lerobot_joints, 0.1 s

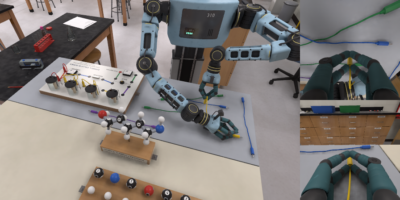R joints 47 9 -79 59 136 -24 -3, 513 168 878, 20 93 -31, 98 -21 0, 0, tips 19 -5 130, 19 5 130, -19 9 130, -19 -8 129. L joints 88 33 -112 137 -125 77 -172, 321 65 921, 27 -6 -96, 20 98 0, 0, tips 19 5 130, 19 -6 131, -19 -9 130, -19 8 130. Torso joints 750. Base. Camera 1048 -186 1585, -71 -4 -70, -8 100 2
{"right_j1.pos": 47.5, "right_j2.pos": 8.6, "right_j3.pos": -78.8, "right_j4.pos": 59.3, "right_j5.pos": 136.5, "right_j6.pos": -23.9, "right_j7.pos": -3.1, "right_grip.pos": 0, "right_thumb_x.pos": 18.6, "right_thumb_y.pos": -5.5, "right_thumb_z.pos": 130.1, "right_index_x.pos": 18.6, "right_index_y.pos": 5.2, "right_index_z.pos": 130.3, "right_middle_x.pos": -18.6, "right_middle_y.pos": 9.0, "right_middle_z.pos": 129.8, "right_ring_x.pos": -18.6, "right_ring_y.pos": -8.0, "right_ring_z.pos": 129.5, "left_j1.pos": 88.1, "left_j2.pos": 33.4, "left_j3.pos": -112.4, "left_j4.pos": 136.7, "left_j5.pos": -125.2, "left_j6.pos": 77.2, "left_j7.pos": -171.5, "left_grip.pos": 0, "left_thumb_x.pos": 18.6, "left_thumb_y.pos": 4.8, "left_thumb_z.pos": 130.4, "left_index_x.pos": 18.6, "left_index_y.pos": -5.7, "left_index_z.pos": 130.6, "left_middle_x.pos": -18.6, "left_middle_y.pos": -8.6, "left_middle_z.pos": 130.3, "left_ring_x.pos": -18.6, "left_ring_y.pos": 8.2, "left_ring_z.pos": 130.5, "t1.pos": 749.8, "forward.pos": 0.0, "left.pos": 0.0, "turn_left.pos": 0.0}

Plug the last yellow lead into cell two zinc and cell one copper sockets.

{"right_j1.pos": 51.7, "right_j2.pos": 14.2, "right_j3.pos": -82.5, "right_j4.pos": 68.7, "right_j5.pos": 135.4, "right_j6.pos": -20.4, "right_j7.pos": 4.2, "right_grip.pos": 0, "right_thumb_x.pos": 18.6, "right_thumb_y.pos": 5.8, "right_thumb_z.pos": 124.5, "right_index_x.pos": 18.6, "right_index_y.pos": -12.5, "right_index_z.pos": 120.4, "right_middle_x.pos": -18.6, "right_middle_y.pos": -6.7, "right_middle_z.pos": 121.8, "right_ring_x.pos": -18.6, "right_ring_y.pos": 7.2, "right_ring_z.pos": 121.7, "left_j1.pos": 88.6, "left_j2.pos": 34.4, "left_j3.pos": -112.6, "left_j4.pos": 136.9, "left_j5.pos": -125.0, "left_j6.pos": 76.8, "left_j7.pos": -172.3, "left_grip.pos": 0, "left_thumb_x.pos": 18.6, "left_thumb_y.pos": -6.8, "left_thumb_z.pos": 124.5, "left_index_x.pos": 18.6, "left_index_y.pos": 13.0, "left_index_z.pos": 120.7, "left_middle_x.pos": -18.6, "left_middle_y.pos": 8.9, "left_middle_z.pos": 121.5, "left_ring_x.pos": -18.6, "left_ring_y.pos": -9.3, "left_ring_z.pos": 121.3, "t1.pos": 750.0, "forward.pos": 0.0, "left.pos": 0.0, "turn_left.pos": 0.0}
